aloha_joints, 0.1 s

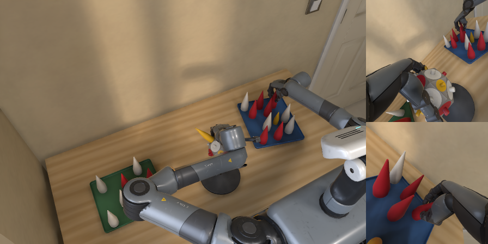R joints 36 49 -34 61 55 -45 9, 699 -446 71, 0 -1 -100, 100 0 0, 19, tips 17 29 124, 25 62 125, 6 65 125, -13 40 62. L joints 75 59 -82 135 43 -72 84, 481 6 246, 0 0 -100, -95 30 0, 96, tips 16 29 114, 29 -108 123, 6 -107 124, -18 -103 121. Torso joints 738. Base. Camera -67 445 1253, 56 -27 -78, -47 -88 -3
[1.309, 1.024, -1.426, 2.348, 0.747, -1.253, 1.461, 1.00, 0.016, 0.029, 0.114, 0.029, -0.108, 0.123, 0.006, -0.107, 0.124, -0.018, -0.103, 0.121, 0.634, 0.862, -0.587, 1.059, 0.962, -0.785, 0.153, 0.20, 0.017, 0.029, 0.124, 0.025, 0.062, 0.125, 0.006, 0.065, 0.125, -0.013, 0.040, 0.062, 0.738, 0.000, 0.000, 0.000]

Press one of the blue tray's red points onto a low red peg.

[1.309, 1.023, -1.427, 2.348, 0.749, -1.254, 1.462, 1.00, 0.016, 0.007, 0.124, 0.028, -0.091, 0.127, 0.006, -0.099, 0.125, -0.018, -0.103, 0.121, 0.633, 0.885, -0.575, 1.099, 0.964, -0.816, 0.167, 0.04, 0.019, 0.048, 0.117, 0.024, 0.053, 0.121, 0.006, 0.054, 0.120, -0.013, 0.040, 0.059, 0.738, 0.000, 0.000, 0.000]
